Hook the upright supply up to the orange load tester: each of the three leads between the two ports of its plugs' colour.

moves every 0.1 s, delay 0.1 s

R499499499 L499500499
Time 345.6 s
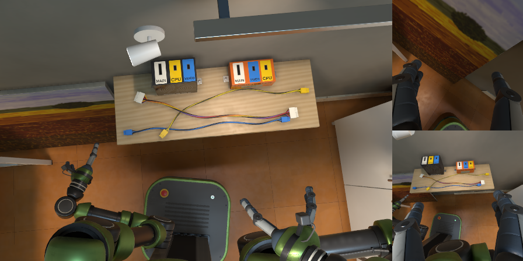C582 R549674237491575566599500514126t500425646i512574647m488574647e637686215 L386810267474568569580476554126t500575645i512426647m488426647e468789196

L499499499
R499496499e500496500 L499496500e500496500
R498492499e500492500 L499492500e500492500
R498487499e500487500 L499488500e500487500
R498483499e500483500 L499484499e500483500
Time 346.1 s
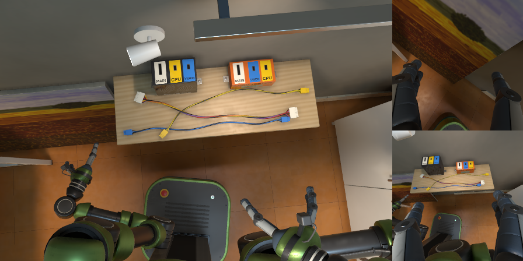C582 R549672237491575566599500514126t500425646i512574647m488574647e637685215 L386808267474568569580476554126t500575645i512426647m488426647e468788196

R499478499e500478500 L499479499e500478500
R499473499e500474500 L500474499e500474500
R499469499e500470500 L500469500e500472500
R498465499e499467500 L500466500e499472500
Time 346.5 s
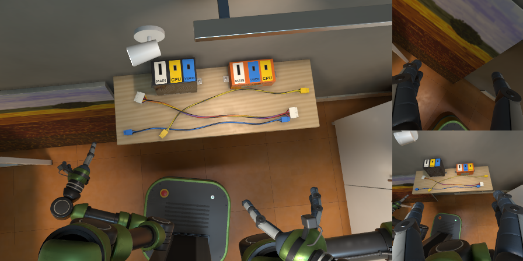C582 R549664237491575566599500514126t500425646i512574647m488574647e637676215 L386800267474568569580476554126t500575645i512426647m488426647e468779196

R498467499e499468500 L499468500e499472500
R498468499e500469500 L499469499e499472500
R499471499e500471500 L499471499e500472500
R499471499e500472500 L499471499e500472500
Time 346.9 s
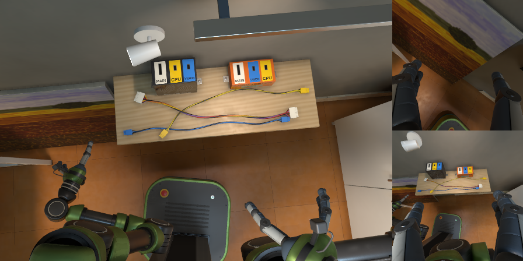C582 R549654237491575566599500514126t500425646i512574647m488574647e637666215 L386790267474568569580476554126t500575645i512426647m488426647e468770196

R499471499e500472500 L499472499e500472500
R499472499e500472500 L499473499e500472500
R498472499e500472500 L499472500e500472500
R498472499e500472500 L499473500e500472500
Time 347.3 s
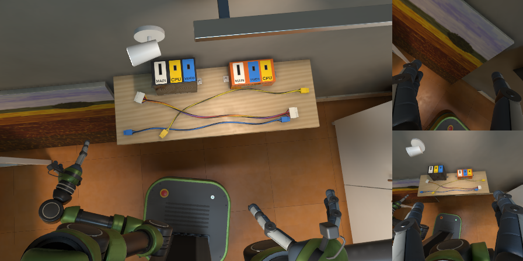C582 R549646237491575566599500514126t500425646i512574647m488574647e637659215 L386782267474568569580476554126t500575645i512426647m488426647e468764197

R498471499e500471500 L499471500e500472500
R499471499e500472500 L499472499e500472500
R499472499e500472500 L499472499e500472500
R499473499e500473500 L499473499e500472500
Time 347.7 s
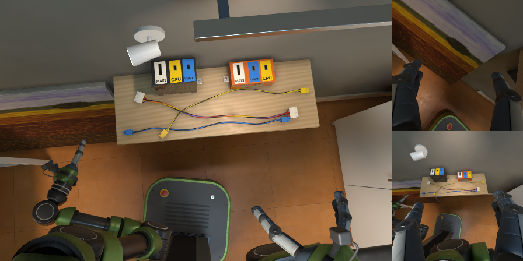C582 R549636237491575566599500514126t500425646i512574647m488574647e637648215 L386772267474568569580476554126t500575645i512426647m488426647e468752196

R498471499e500472500 L499472499e500472500
R498471499e500472500 L499472499e500472500
R498471499e500472500 L499472500e500472500
R498472499e500473500 L499473500e500472500
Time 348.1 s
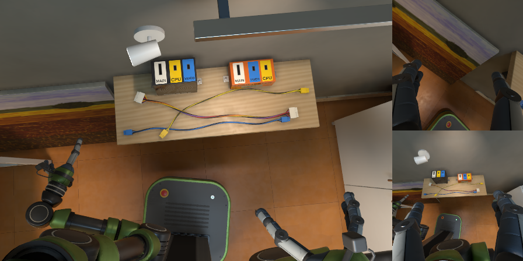C582 R549627237491575566599500514126t500425646i512574647m488574647e637639215 L386763267474568569580476554126t500575645i512426647m488426647e468743197

R499473499e500473500 L499474500e500472500
R499472499e500472500 L499472499e500472500
R499472499e500472500 L499473499e500472500
R498471499e500471500 L499471499e500472500
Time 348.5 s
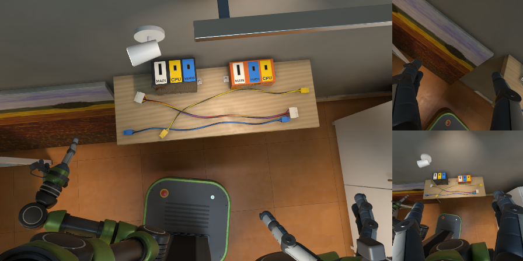C582 R549619237491575566599500514126t500425646i512574647m488574647e637632215 L386755267474568569580476554126t500575645i512426647m488426647e468737196

R498472499e500472500 L499473499e500472500
R498472499e500472500 L499472499e500472500
R498472499e500472500 L499473499e500472500
R499472499e500472500 L499472500e500472500
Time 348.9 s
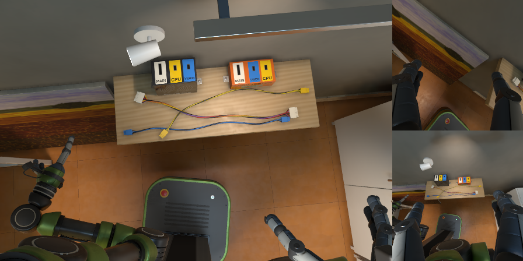C582 R549610237491575566599500514126t500425646i512574647m488574647e637623215 L386746267474568569580476554126t500575645i512426647m488426647e468728197

R499471499e500471500 L499472500e500472500
R499470499e500471500 L499471500e500472500
R498471499e500471499 L499472499e500472500
R498472499e500472499 L499472499e500472500
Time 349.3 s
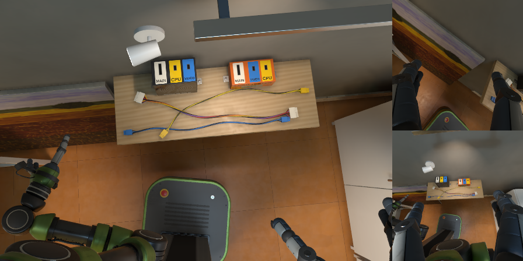C582 R549601237491575566599500513126t500425646i512574647m488574647e637614215 L386737267474568569580476554126t500575645i512426647m488426647e468719196

R498472499e500472499 L499472499e500472500
R498472499e500472500 L499473499e500472500
R498473499e500473500 L499473499e500472500
R498475499e500475500 L499476499e501472500
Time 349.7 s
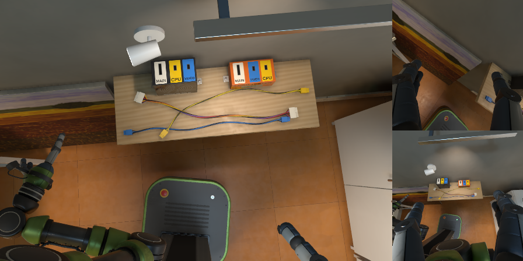C582 R549592237491575566599500513126t500425646i512574647m488574647e637606215 L386728267474568569580476554126t500575645i512426647m488426647e468710196

R498479499e501478500 L499479499e501472500
R499483499e501483500 L499484499e501477500
R499488499 L499488499e501485500
Le500492500
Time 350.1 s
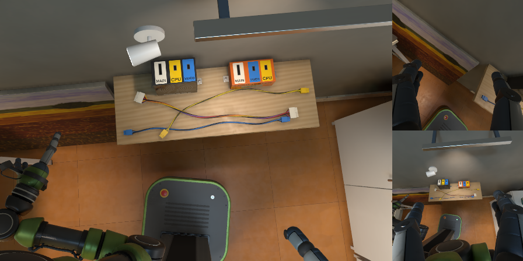C582 R549586237491575566599500513126t500425646i512574647m488574647e637598215 L386722267474568569580476554126t500575645i512426647m488426647e468701196

R498496499
hold
hold
hold
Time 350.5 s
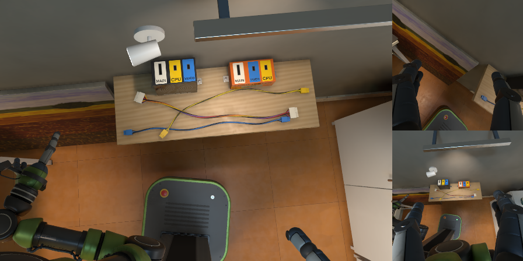C582 R549585237491575566599500514126t500425646i512574647m488574647e637597216 L386721267474568569580476554126t500575645i512426647m488426647e468699196

B501497502
B503489507
R500499499 B507476515
B511464523
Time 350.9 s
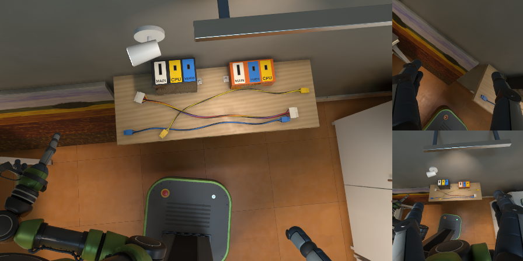C582 R550584238490575566599499516126t500425646i512574647m488574647e641597220 L387721266473568568579475556126t500575645i512426647m488426647e473699197

B513455528
B515450530
B515449531
B514454529
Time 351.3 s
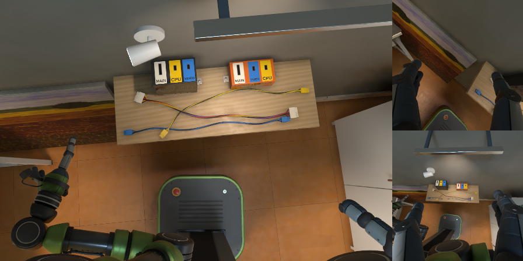C582 R570585249483575564597501524126t500425646i512574647m488574647e658597238 L404720262467568565574476563126t500575645i512426647m488426647e493699200

B511462524
B508473517
B504487510
hold
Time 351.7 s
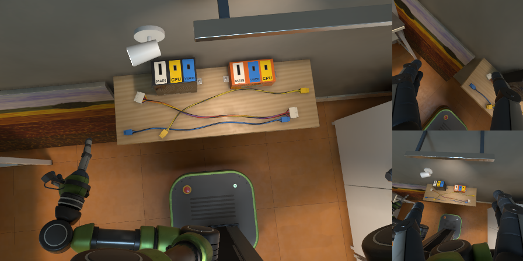C582 R578585257480575563595501530126t500425646i512574647m488574647e667595249 L412721260463568563571476567126t500575645i512426647m488426647e503699203

hold
L498500498
hold
hold
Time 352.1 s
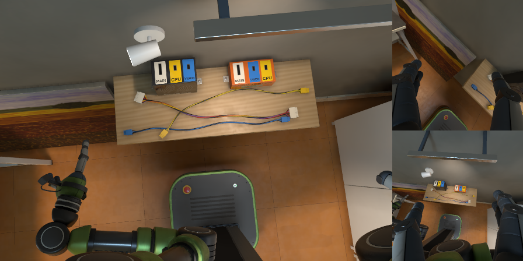C582 R575584256480575564595500530126t500425646i512574647m488574647e667596250 L410721259463568563570476567126t500575645i512426647m488426647e503699203

hold
hold
hold
hold
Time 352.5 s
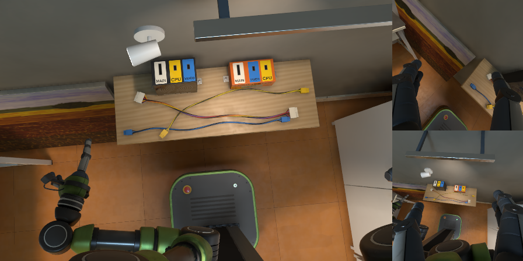C582 R578585257480575563595501530126t500425646i512574647m488574647e667597250 L412720260463568563570476567126t500575645i512426647m488426647e504699203

hold
hold
hold
R502501500499500501500t500501500i500499500m500499500 Lt500499500i500501500m500501500
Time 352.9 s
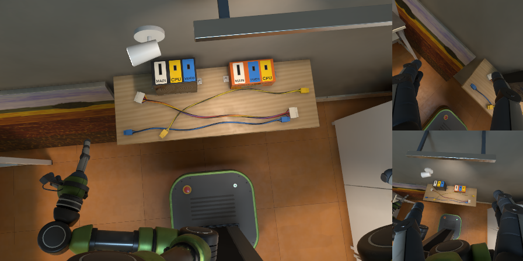C582 R577585256480575563595500530126t500425646i512574647m488574647e667597250 L411721260463568563570476567126t500575645i512426647m488426647e504699203

R512509503495502505500t500509500i500491500m500491500 Lt500491500i500509500m500509500
R523520506490504510500t500512500i500488500m500488500 Lt500488500i500512500m500512500
R534534510484506516500t500511500i500489500m500489500 Lt500489500i500511500m500511500
R538546513480506520500t500511499i500490499m500490499 Lt500489500i500511500m500511500
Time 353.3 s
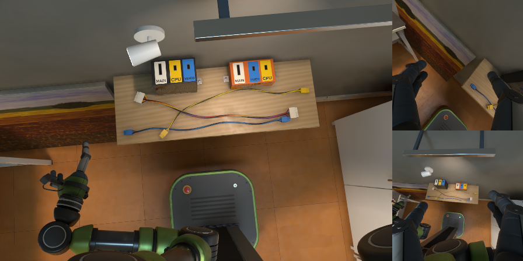C582 R583590258475578557596511526108t500437646i512562647m488562647e667611253 L411721259463568563570476567109t500564646i512438647m488438647e504699203

R534555514477504523500t500511500i500489500m500489500 Lt500489500i500511500m500511500
R524561513475502524500t500511500i500489500m500489500 Lt500489500i500511500m500511500
R511564512475499524500t500512500i500488500m500488500 Lt500489500i500511500m500511500
R498565510475496524500t500511500i500489500m500489500 Lt500489500i500511500m500511500
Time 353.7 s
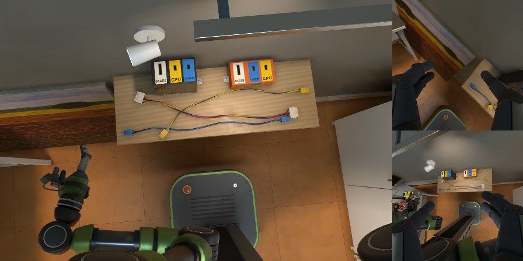C582 R592606262458581540591538518085t500448646i512550647m488550647e660642256 L411721260463568563570476567086t500552646i512449647m488449647e504699203

R484564508475493525500t500511500i500489500m500489500 Lt500489500i500511500m500511500
R473562506476490526500t500512500i500488500m500488500 Lt500494500i500505500m500505500
R461557504476488526500t500512500i500488500m500488500 Lt500488498i500510499m500510499
R452551502477486526500t500512500i500488500m500488500 Lt500497500i500503500m500503500
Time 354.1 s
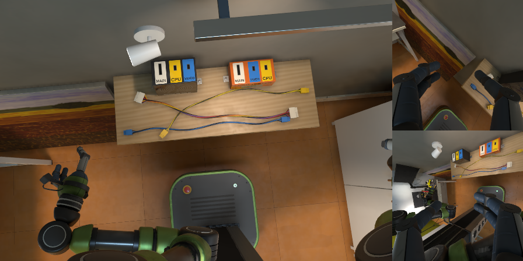C582 R587626265433573514574566510057t500463646i512537647m488537647e634678255 L411721260463568563570476567064t500541646i512460647m488460647e504699203

R443543500478485527500t500513500i500488500m500488500 Lt500488498i500510499m500510499
R436536497479484527500t500505499i500496499m500496499 Lt500501500i500501500m500501500
R429528495479485528500t500521492i500484495m500484495
R424522495479486528500t500503499i500497499m500497499
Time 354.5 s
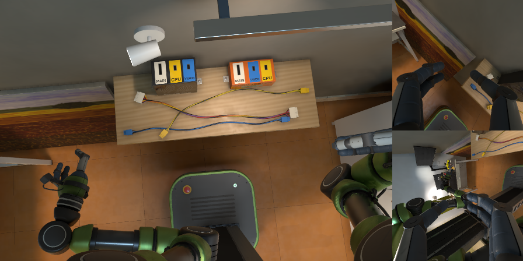C582 R568639265414550485550587502033t500475645i512525646m488525646e602700242 L411721260463568563570476567050t500533645i512467646m488467646e504699203

R421516496478489527500t500517494i500487496m500487496
R419512499478493525500t500494503i500502502m500502502
R418510502477498522500t500507498i500494499m500494499
R418510506477502519500t500491504i500505503m500505503 L500501499
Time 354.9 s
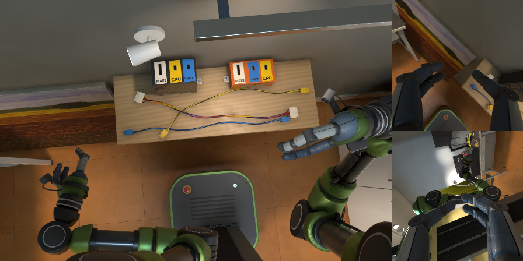C582 R543644264408517465523596484014t500485643i512517645m488517645e581705219 L411721260463568563570476567054t500537645i512465646m488465646e504699203

R420512511478506514500 L500505502498500497500
R422514515479510510500 L500511506495500494500
R425517519480514506500 L500518510492500491500
R429520521481516502500 L500523514489499488500
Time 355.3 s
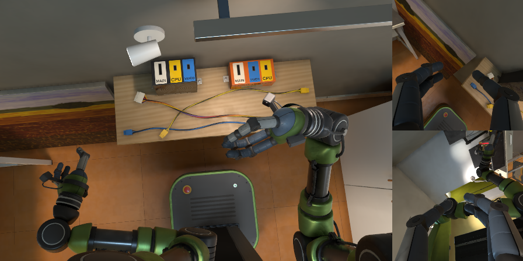C582 R514647268405492470505590457024t500479645i512520647m488520647e584704200 L411724261467572560569475568054t500537645i512465646m488465646e501700202

R435523522481518499500 L501526517487498486500
R440524523482518497500 L502527520486498486500
R446525524482519495500 L503527524485497486500
R451526525483520494500 L505527527484496486500
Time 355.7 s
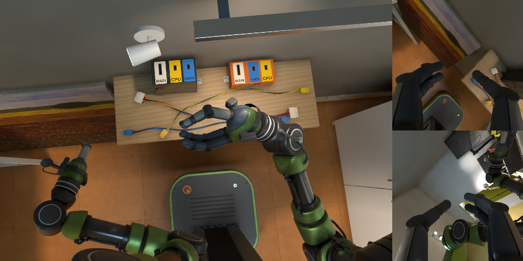C582 R494655275401489490498580440024t500479645i512520647m488520647e590703200 L411733267478585548564476573054t500537645i512465646m488465646e493702199

R457526526483521493500 L507527531483495487500
R462527526482521493500 L510526534483494488500
R467528525481521493500 L512523537484494489500
R472530524480520493500 L515521539485493490500
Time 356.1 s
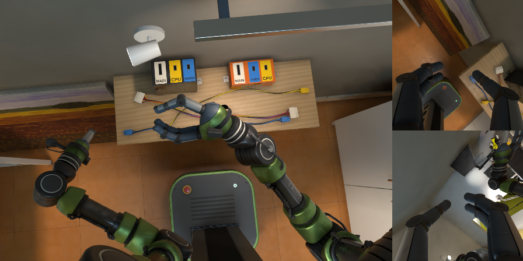C582 R482663283401496510490569428024t500479645i512520647m488520647e592704204 L414741276487594532557481580054t500537645i512465646m488465646e485704198

R478531523479521493500 L517518540486493492500
R483533521478521494500 L520516541487493493500
R489535519476521494500 L522514541489493494500
R493536517475521494500 L525513540490493495500
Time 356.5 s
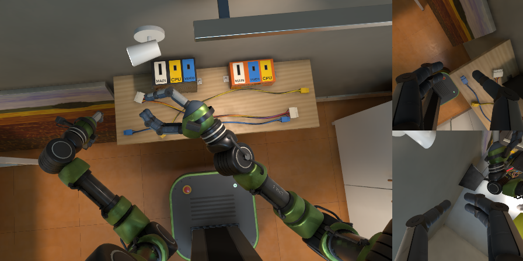C582 R474675292406510534475549417024t500479645i512520647m488520647e589705211 L420748290495599514548491587054t500537645i512465646m488465646e473705204

R498537514474522495500 L527512539492493496500
R503538512473522495500 L528511538493494497500
R508540509472523496500 L529511537494494498500
R512540507471524497500 L530511536495494499500
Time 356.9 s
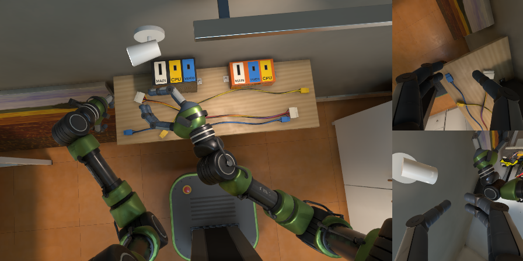C582 R474688297417526550456525414024t500479645i512520647m488520647e584705215 L428752302498600504541497591054t500537645i512465646m488465646e468705211

R515540503471525498500 L532512535496495499500
R519539500471526498500 L532513533497495499500
R522538497471526499500 L531514531498496499500
R524536495471526499500 L530515527498496499500
